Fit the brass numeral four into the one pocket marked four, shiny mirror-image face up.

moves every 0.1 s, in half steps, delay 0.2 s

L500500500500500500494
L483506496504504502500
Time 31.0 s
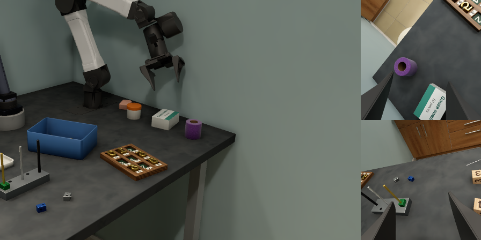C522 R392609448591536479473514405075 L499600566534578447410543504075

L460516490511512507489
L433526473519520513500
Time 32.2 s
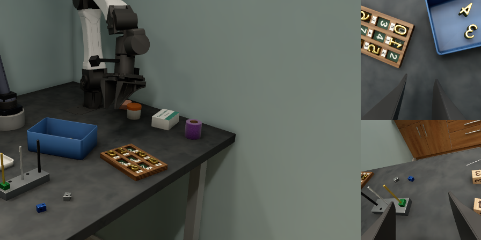C522 R392609448591536479473514405075 L455613537495595469426517565038

L400538441545536488500
L415532452539530488500
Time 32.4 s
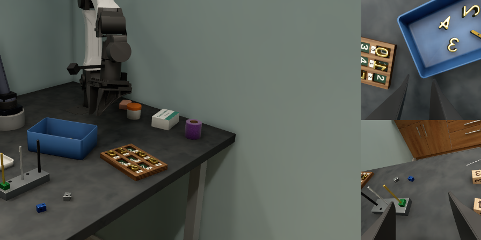C522 R392609448591536479473514405075 L445616530493598479435511575032

L432526463532522488500
L455520475526514491500
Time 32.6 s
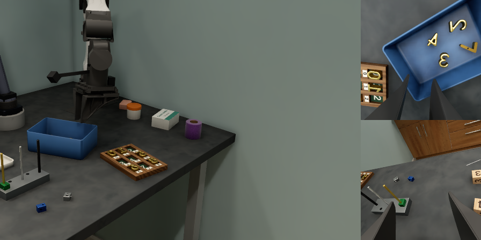C522 R392609448591536479473514405075 L439618526493599486442508581032

L474516485519508492500
L489512493
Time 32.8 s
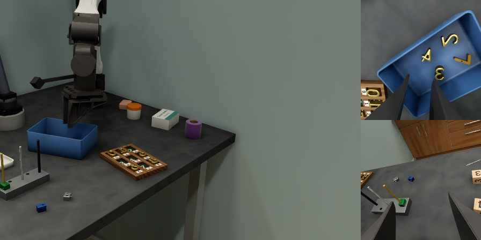C522 R392609448591536479473514405075 L432619521494600493449503586032

L497508500510502494500
hold
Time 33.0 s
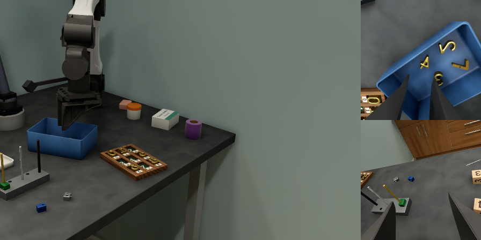C522 R392609448591536479473514405075 L431620520495600495450502587032

hold
L502510499505500496500
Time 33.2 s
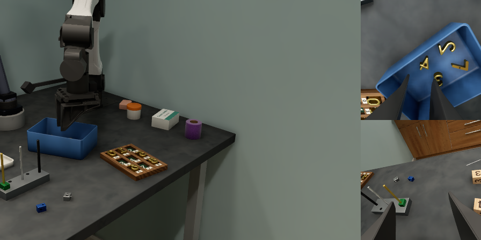C522 R392609448591536479473514405075 L430620520495600496451501587032

L500530497501500504500
L499554493495502512500
L499576498497502515500
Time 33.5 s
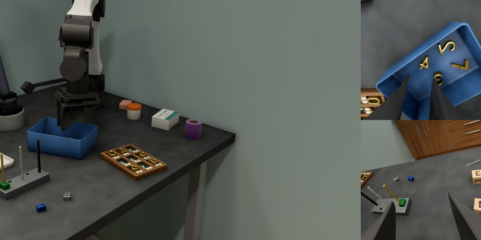C522 R392609448591536479473514405075 L430620520495600496451501587032

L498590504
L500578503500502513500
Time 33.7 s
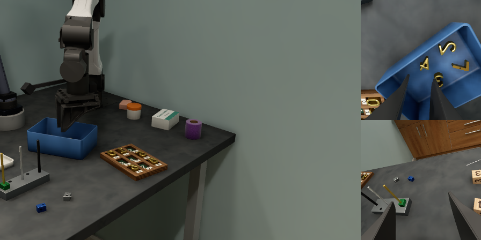C522 R392609448591536479473514405075 L430624521493600496451500587032

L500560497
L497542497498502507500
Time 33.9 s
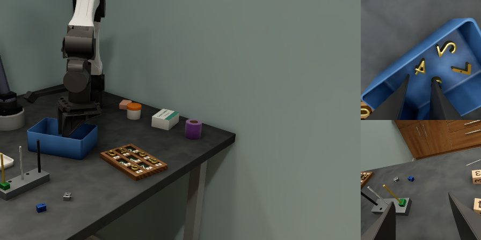C522 R392609448591536479473514405075 L431629522491600498451497587032

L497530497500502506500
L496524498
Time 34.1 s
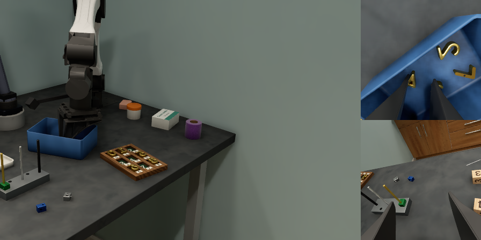C522 R392609448591536479473514405075 L431632522490599498451497587032

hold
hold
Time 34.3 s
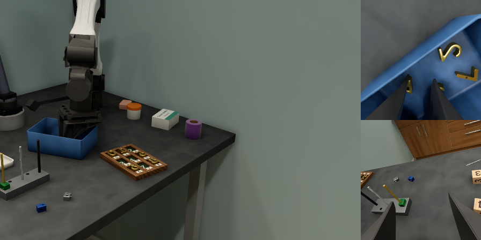C522 R392609448591536479473514405075 L431632522490599497451497587032

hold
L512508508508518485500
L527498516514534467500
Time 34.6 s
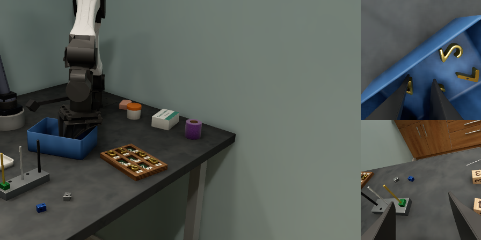C522 R392609448591536479473514405075 L431633522490599497451498587032

L540490516515546453500
L547484510513550444500
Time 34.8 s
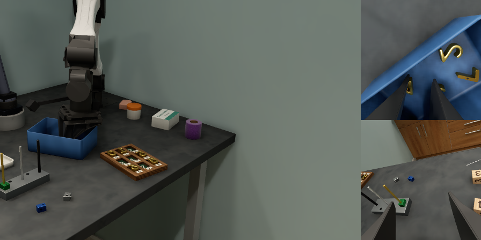C522 R392609448591536479473514405075 L431633522493600498454498589032

L545490506513550444500
L543504508514546446500
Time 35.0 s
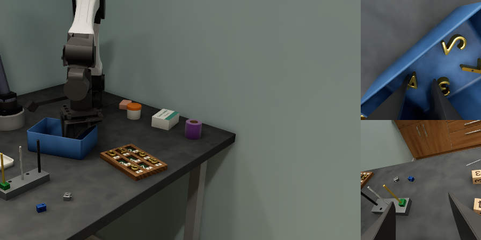C522 R392609448591536479473514405075 L434631522504600499463502593032

L535522507512536456500
L526536506511526467500
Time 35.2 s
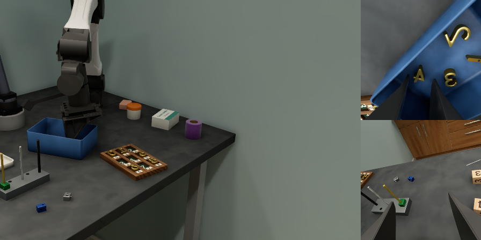C522 R392609448591536479473514405075 L435630521512599499470505595032

L518536506
L511534507507510486500
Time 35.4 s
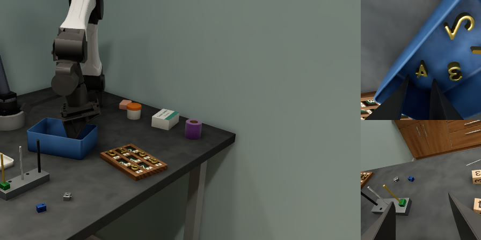C522 R392609448591536479473514405075 L437631522523597499480505598032

hold
hold
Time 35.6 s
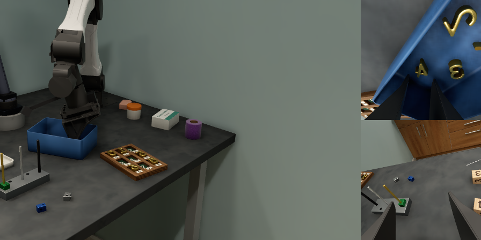C522 R392609448591536479473514405075 L438632522526597500482505598032

hold
L501524502
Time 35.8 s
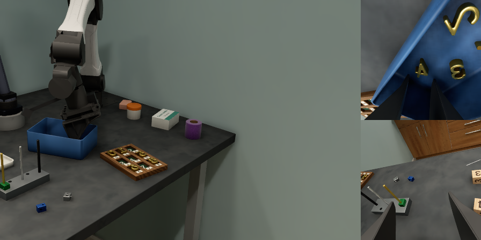C522 R392609448591536479473514405075 L438632522526596500482505598032

hold
L500528500505504496500
L500532500503504497500
L498536501
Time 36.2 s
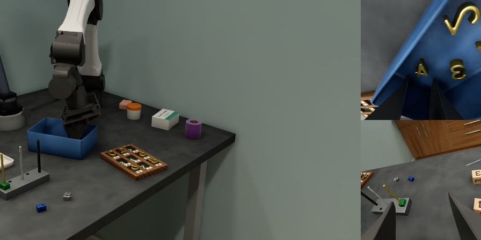C522 R392609448591536479473514405075 L439632522527596500482505598032

L497538503
L495536504
